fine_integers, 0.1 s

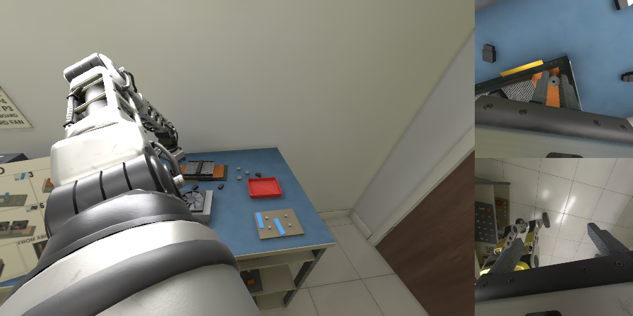R 280 -356 1143, 0 0 -100, 0 -100 0, 110. L 152 689 888, 0 0 -100, -45 89 0, 18. Base. Head 57 36. Camera 87 74 1361, 44 68 -58, 84 -54 0
27983,-35578,114280,-31415,-2,-1,11000,15178,68858,88804,7203,-30550,64,1848,0,0,0,9998,6201

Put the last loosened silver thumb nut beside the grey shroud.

27981,-35593,114275,-31415,1,-1,11000,15185,68874,89990,7191,-30558,58,40,-12,-3,1,9971,6198
